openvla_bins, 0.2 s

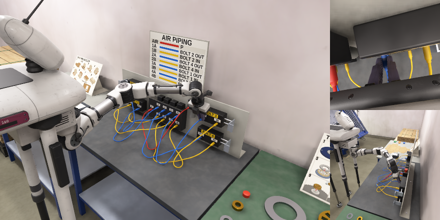R 207 45 1358, 24 67 70, 76 32 -57, 12. Base. Camera 1705, 4 -89 -46

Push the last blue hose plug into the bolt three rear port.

128 128 128 128 128 128 53 128 128 128
